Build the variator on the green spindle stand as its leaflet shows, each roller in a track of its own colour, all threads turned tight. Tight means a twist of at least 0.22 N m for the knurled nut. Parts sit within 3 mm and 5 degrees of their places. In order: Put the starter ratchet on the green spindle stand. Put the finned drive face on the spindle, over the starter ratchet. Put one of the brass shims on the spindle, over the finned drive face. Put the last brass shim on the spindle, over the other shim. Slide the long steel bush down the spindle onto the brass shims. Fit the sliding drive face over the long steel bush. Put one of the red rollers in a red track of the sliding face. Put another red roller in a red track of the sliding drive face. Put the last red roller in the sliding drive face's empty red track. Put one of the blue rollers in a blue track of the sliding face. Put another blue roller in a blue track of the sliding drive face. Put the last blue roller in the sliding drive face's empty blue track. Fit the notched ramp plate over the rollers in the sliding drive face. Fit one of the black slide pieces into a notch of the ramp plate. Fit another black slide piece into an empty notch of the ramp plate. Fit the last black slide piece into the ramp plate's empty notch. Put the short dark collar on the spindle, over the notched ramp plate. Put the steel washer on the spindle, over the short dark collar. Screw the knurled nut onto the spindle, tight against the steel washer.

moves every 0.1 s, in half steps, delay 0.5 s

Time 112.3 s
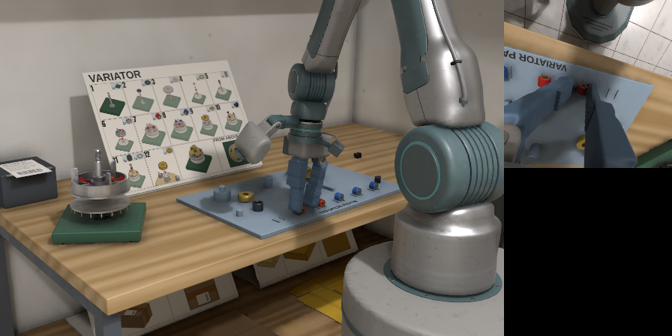C517 R524613545492599492425489435026e555472499

hold
R499498498500502500484
hold
R501498497500500500500
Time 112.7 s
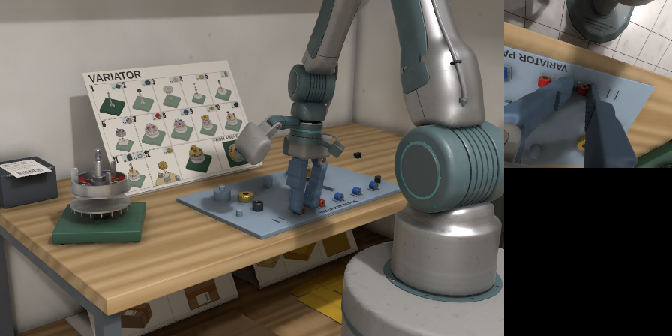C517 R524613545492599492425489435026e555472500

R501498497
R501498497500500500497
hold
hold
R490476497500496500500
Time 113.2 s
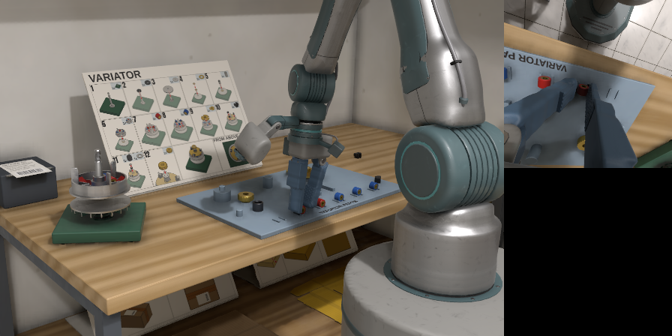C517 R524613545492599492425489435012e555472500

R477456496500488500500
R446440493501472502500
R416438487500458500500
R396440486500446500500
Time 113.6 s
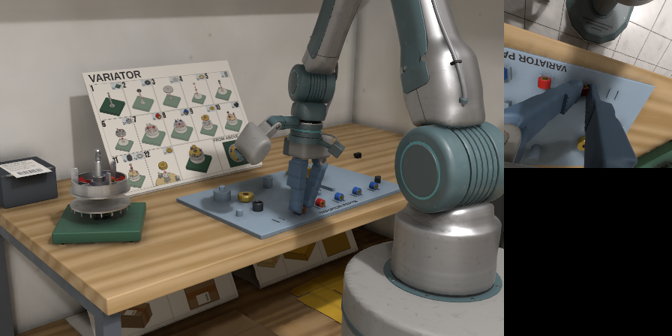C517 R524613545492599492425489435011e555472500

R389444485500440500500
R387448483498436501500
R387450483498432501500
R387452483499430503500
